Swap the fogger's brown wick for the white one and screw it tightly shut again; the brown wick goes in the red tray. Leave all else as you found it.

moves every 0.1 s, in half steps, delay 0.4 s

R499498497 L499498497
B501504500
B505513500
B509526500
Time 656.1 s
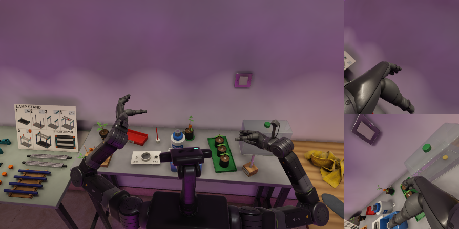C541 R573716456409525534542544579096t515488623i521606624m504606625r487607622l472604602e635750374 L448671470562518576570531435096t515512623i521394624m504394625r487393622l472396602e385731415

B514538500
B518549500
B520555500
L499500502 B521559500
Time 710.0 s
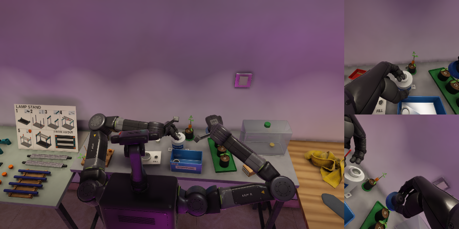C541 R543716470512588545480457588026t515525624i520567626m504565625r488560621l472562609e599712378 L498727471550586510519500402030t515476625i523431625m506431626r490460566l478461559e405699464

B488440500
B488438500
B488438501
B488438501
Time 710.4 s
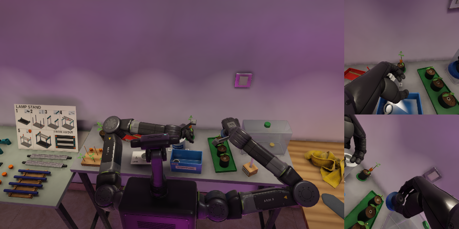C541 R564716463512588546480457588026t515525624i520567626m504565625r488560621l472562609e619712372 L519727464549586510520500402030t515476625i523431625m506431626r490460566l478461559e426699458

B488438501
Rt500521494i500486496 B488441500
B488444500
B490449500
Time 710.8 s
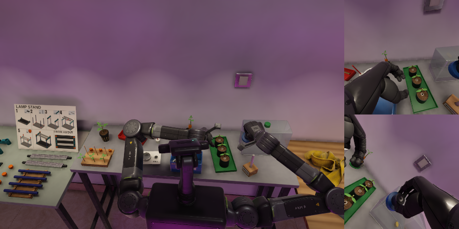C541 R590716456512588545480457588026t515525624i520567626m504565625r488560621l472562609e645712365 L545727456549586510520500402030t515476625i523431625m506431626r490460566l478461559e451699450

B491454501
B492460501
B494466500
B495473500
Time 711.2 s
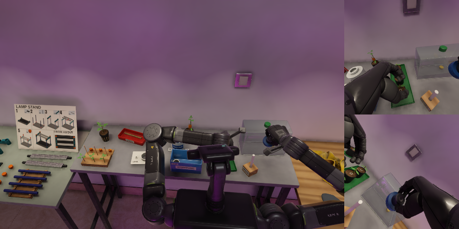C541 R614716448512588546480457588026t514525624i521567626m504565625r488560621l472562609e669712357 L568727449549587510520500402030t515476625i523431625m506431626r490460566l478461559e475699442

B496482500
Rt503521494 B498490500
hold
hold
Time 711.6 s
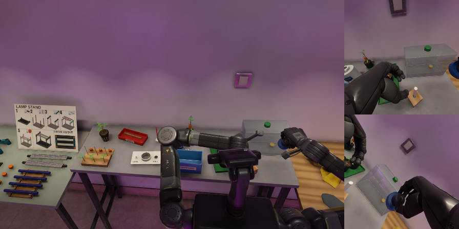C541 R628716444512588546480457588026t514525624i521567626m504565625r488560621l472562609e683712353 L583727445549586510520500402030t515476625i523431625m506431626r490460566l478461559e489699438

hold
hold
hold
hold
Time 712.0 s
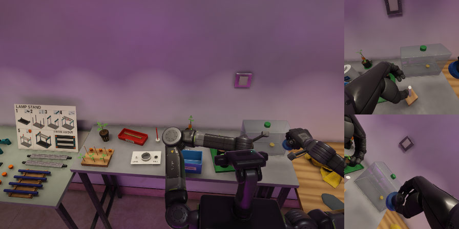C541 R629716443512588546479457588026t515525624i521567626m504565625r488560621l472562609e686711353 L584727444549586510520500402030t515476625i523431625m506431626r490460566l478461559e491699437

hold
hold
hold
hold
